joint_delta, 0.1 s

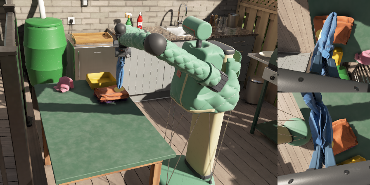R joints 101 92 -77 136 -63 87 -28, 465 -395 1141, 10 36 -93, 97 -26 0, 8. L joints 121 8 -99 112 -60 53 -8, 496 -285 1139, -9 -36 -93, 97 -25 1, 9. Torso joints 625. Base. Camera 1232 1521 1856, -40 -81 -44, -91 41 7

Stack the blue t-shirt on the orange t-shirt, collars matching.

R494538503493524530396499 L537461489513483457616497 B500500500
